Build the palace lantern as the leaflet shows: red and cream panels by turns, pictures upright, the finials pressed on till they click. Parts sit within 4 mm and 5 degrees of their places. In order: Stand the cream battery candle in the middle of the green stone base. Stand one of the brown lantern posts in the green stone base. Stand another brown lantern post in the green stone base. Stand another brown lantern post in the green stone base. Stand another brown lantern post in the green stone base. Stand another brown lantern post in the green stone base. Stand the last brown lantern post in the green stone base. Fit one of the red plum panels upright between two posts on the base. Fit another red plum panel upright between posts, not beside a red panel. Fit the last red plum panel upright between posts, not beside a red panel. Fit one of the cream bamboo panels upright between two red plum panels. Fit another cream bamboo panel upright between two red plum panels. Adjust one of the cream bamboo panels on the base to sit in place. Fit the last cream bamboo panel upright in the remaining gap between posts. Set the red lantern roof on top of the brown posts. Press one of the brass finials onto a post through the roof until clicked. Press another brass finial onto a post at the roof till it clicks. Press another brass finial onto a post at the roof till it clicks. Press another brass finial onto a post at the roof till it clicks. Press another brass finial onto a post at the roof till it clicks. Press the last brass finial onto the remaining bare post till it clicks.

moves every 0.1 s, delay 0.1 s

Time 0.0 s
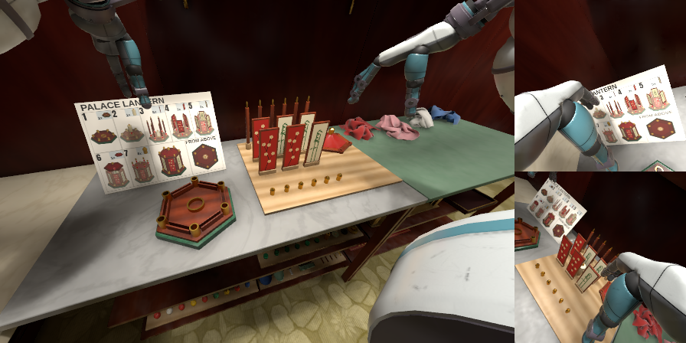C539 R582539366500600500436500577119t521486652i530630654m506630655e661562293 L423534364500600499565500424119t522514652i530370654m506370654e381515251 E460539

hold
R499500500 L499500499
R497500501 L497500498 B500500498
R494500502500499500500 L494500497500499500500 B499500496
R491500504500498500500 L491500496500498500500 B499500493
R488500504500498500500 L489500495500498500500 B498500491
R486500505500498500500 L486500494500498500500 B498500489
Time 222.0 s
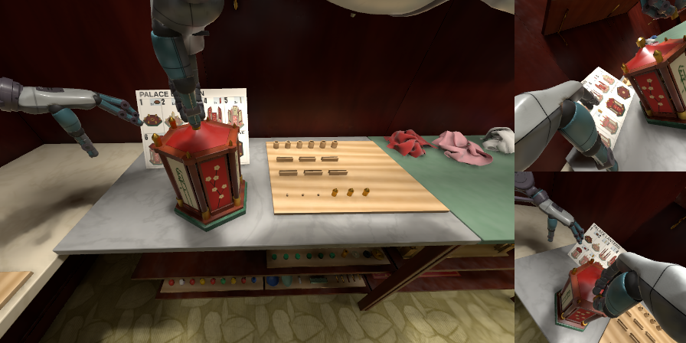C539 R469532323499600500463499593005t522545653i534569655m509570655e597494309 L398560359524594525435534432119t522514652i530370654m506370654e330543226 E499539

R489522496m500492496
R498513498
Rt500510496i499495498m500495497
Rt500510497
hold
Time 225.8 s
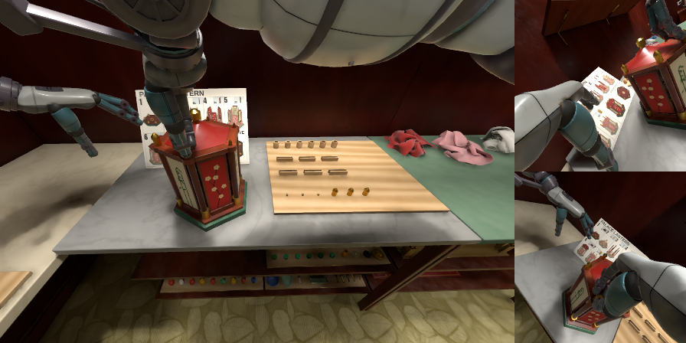C539 R464545322499600501463499593007t522543653i534571655m508572654e590499314 L398560359524594525435534432119t522514652i530370654m506370654e330543227 E499539

R502480501t500491500i500512500m501510500
R511470502t500493500i499509500m501508500e510487491
R522466504t500497500i499504500m501504500e522488487
R535471509e533495484
R546483512e543505482
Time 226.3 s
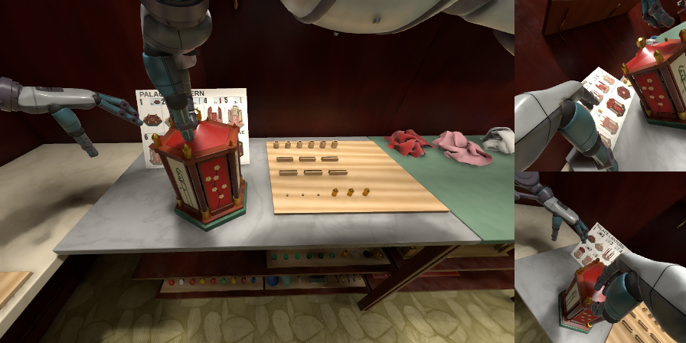C539 R469534323499600501463499593025t522535653i534581655m509581654e595495310 L398560359524594525435534432119t522514652i530370654m506370654e330543227 E499539

R551497513499501500500e548513481
R551509513e548520481
R550518513e546526481
R548523513e544527479
R547526512e542526476
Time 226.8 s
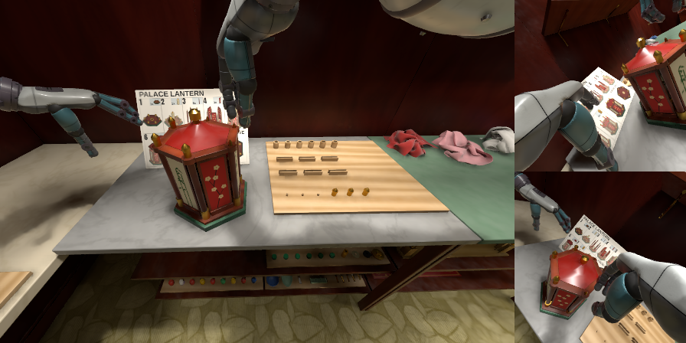C539 R495534329498600500464499593024t522536653i534580655m509581654e619503300 L398560359524594525435534432119t522514652i530370654m506370654e329543227 E499539

R546527512500500499500e541526474
R545528511499500499500e537528474
R545529511e536527471
R544530512e534525469
R544530512e530523468
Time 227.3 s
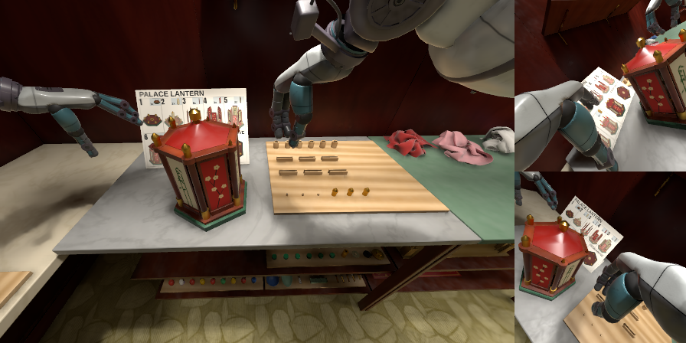C539 R520548335499600499463500593024t522536653i534580655m509581654e641518286 L398560359524594525435534432119t522514652i530370654m506370654e330543226 E499539

R544531511e529524467
R544531511e527523465
R543532511e524520465
R542535510e521520466
R539536510e518517468
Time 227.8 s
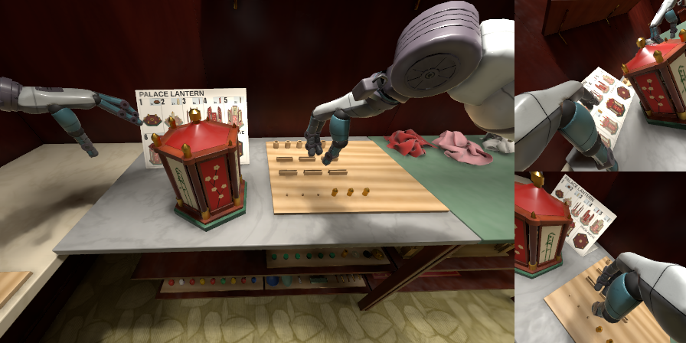C539 R544565342499600499463501593024t522536653i534580655m509581654e657530267 L398560359524594525435534432119t522514652i530370654m506370654e329543226 E499539

R537538510
R532540508
R526541506500500499500
R515534504
R506524502
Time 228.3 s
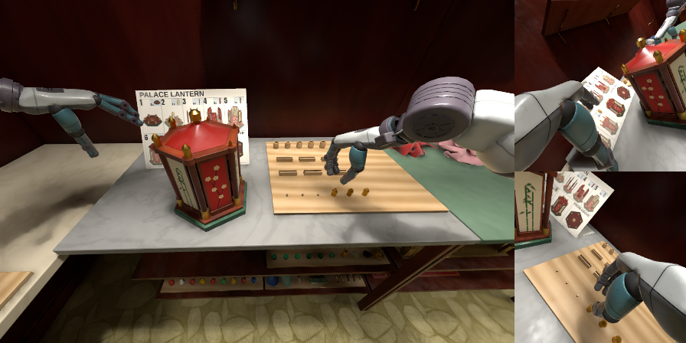C539 R562587346499600499463501593024t522536653i534580655m509581654e664540253 L398560359524594525435534432119t522514652i530370654m506370654e329543227 E499539

R501512501
R500504500
hold
hold
R500508500
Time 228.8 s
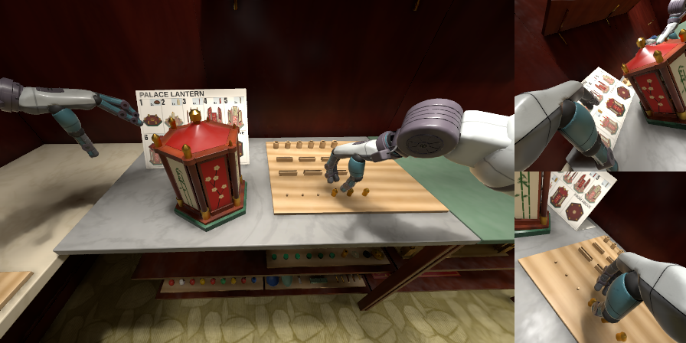C539 R564593347500600499463501593024t522536653i534580655m509581654e665542252 L398560359524594525435534432119t522514652i530370654m506370654e330543227 E499539

R500516499t499502500i500498500m500499500
R499518499t499505500i500495500m500495500
R499516500i500495500e501502499
R500510500501500500500t500505500i500495500m500495500e500499499 Le499502499
Rt500504500i500495500m500495500
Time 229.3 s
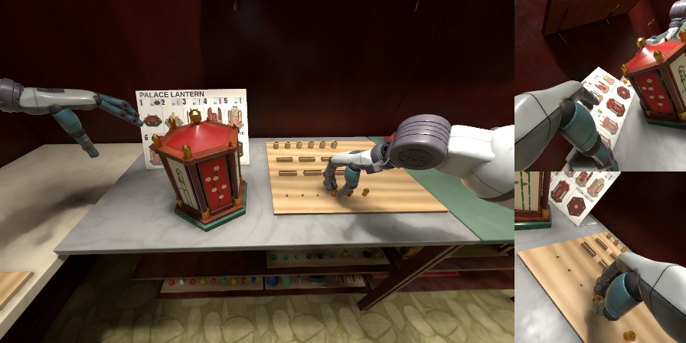C539 R564601347500600499463501593015t521540653i534576655m509576654e665544252 L398561360524594525435534432119t522514652i530370654m506370654e329543227 E499539

Rt500504500i500495500m500495500
R500499500t500501500i500494500m500495500
Rt500502499i500498499m500499499
Rt501509497i499497498m500498498
Rt502516495i499495497m499496497
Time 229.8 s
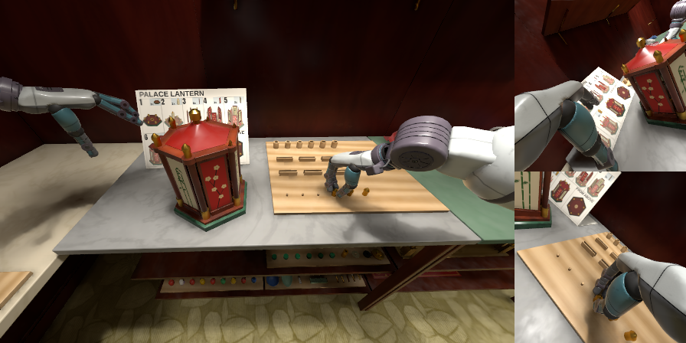C539 R564601347500600500463500593009t521541653i534571655m509571654e665543251 L398560359524594525435534432119t522514652i530370654m506370654e330543227 E499539

Rt502517495i498493498m499494498
Rt502515496
R500500500i498491497m500494498
R500499500
R500490500
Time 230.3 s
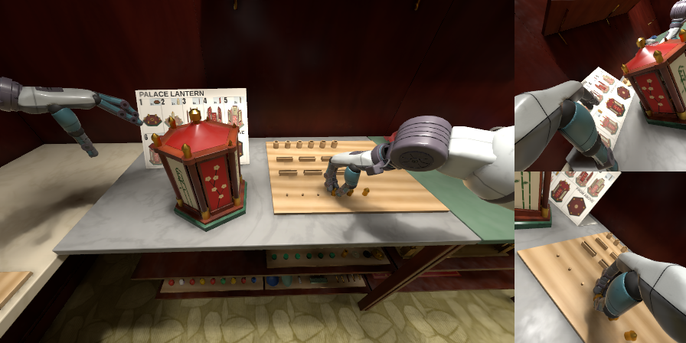C539 R564601346500600500463500593006t521545653i534572655m509571654e665543251 L398560359524594525435534432119t522514652i530370654m506370654e330543227 E499539

R499479500
R492466502
R483457504
R474455506e488484527
R467457508
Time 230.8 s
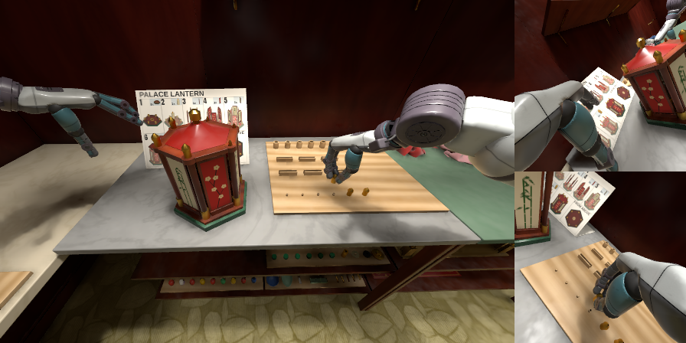C539 R559585348499600500463500593006t521545653i534571655m509571654e663540255 L398560359524594525435534432119t522514652i530370654m506370654e329543227 E499539

R463460509
R461462509
R459464509e473481540
R457465510e471477539
R456466510
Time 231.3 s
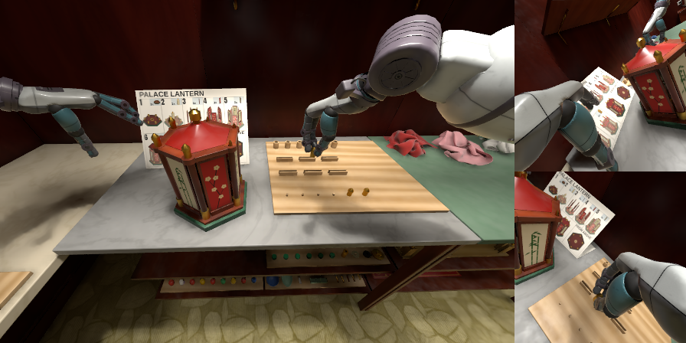C539 R538564353500600499463500593006t521545653i534571655m509571654e652531275 L398560359523594525435534432119t522514652i530370654m506370654e329543227 E499539

R456467510
R457467510500500501500
R457468510e465478530
R456468510e463476528
R455468509e462477526
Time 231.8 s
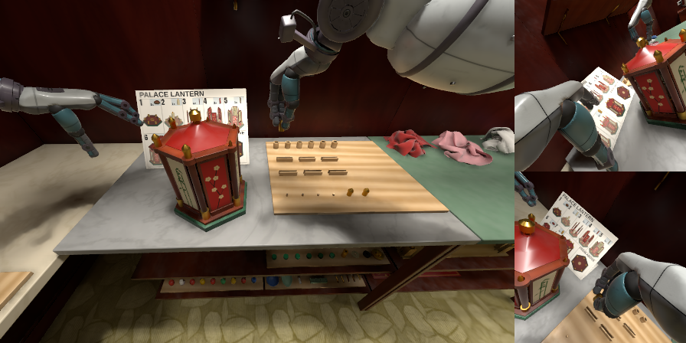C539 R515547358499600499463501593006t521545653i534571655m509571654e633520294 L398561359523594525435534432119t522514652i530370654m506370654e329543227 E499539

R454471509e459479525
R453471511e457478523
R452475511e456480521
R451479510e455482519
R449488510e454486518
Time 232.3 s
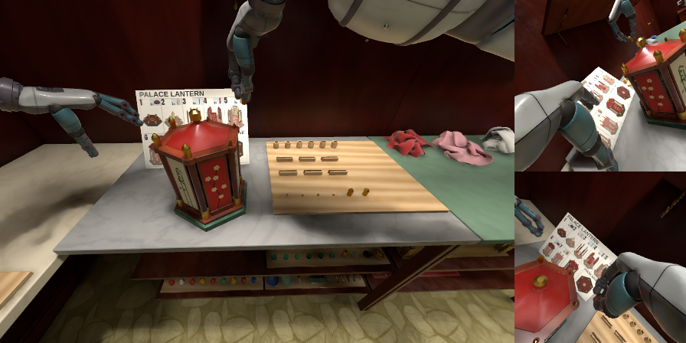C539 R489531364499600499463501593006t521545653i534571655m509571654e610507308 L398560359523594525435534432119t522514652i530370654m506370654e330543227 E499539

R448497511e454491517
R454513510501500501500
R462526508
R477529506
R491523503
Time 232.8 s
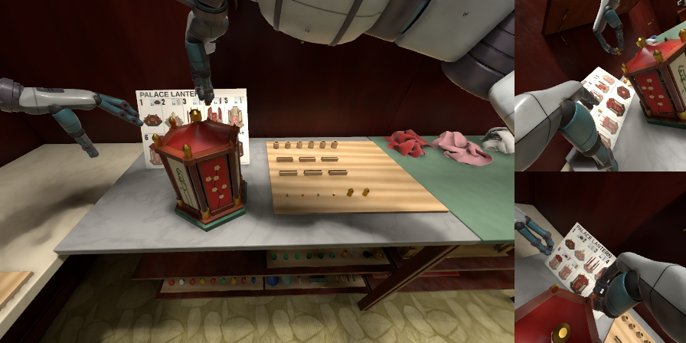C539 R465536369499600499463501593006t521545653i534571655m509571654e587505317 L398561359524594525435534432119t522514652i530370654m506370654e330543227 E499539

R499512500
R501504499
hold
hold
hold
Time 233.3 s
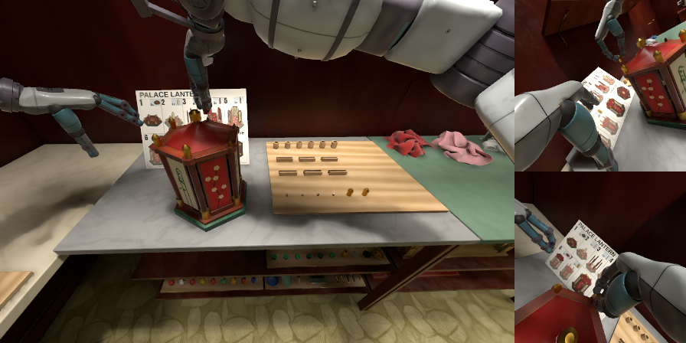C539 R464541369499600500463500593006t521545653i534571655m509571654e585508319 L398560359524594525435534432119t522514652i530370654m506370654e330543227 E499539

hold
R500502500500500498500t503519493i498489496m500492496
R500504501500500496500t503520492
R499505501t503522492i497487495m499490496e496497500
R499505500e500497499
R500505500
